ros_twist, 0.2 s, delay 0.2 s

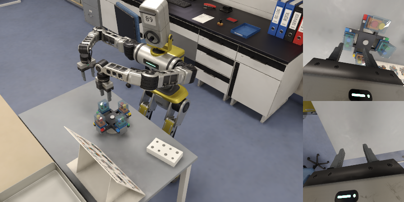R 301 -370 172, 0 0 -100, 99 -11 0, 56. L 385 -112 197, 0 0 -100, 12 99 0, 60. Base. Camera 1168 877 1202, -59 -49 -64, -65 76 2

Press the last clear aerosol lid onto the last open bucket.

right_twist: {linear: {x: 0.000, y: 0.000, z: 0.000}, angular: {x: 0.00, y: 0.00, z: 0.00}}
right_gripper: {position: 0.056}
left_twist: {linear: {x: -0.080, y: 0.206, z: 0.042}, angular: {x: 0.00, y: 0.00, z: 0.00}}
left_gripper: {position: 0.060}
cmd_vel: {linear: {x: 0.000, y: 0.000}, angular: {z: 0.00}}
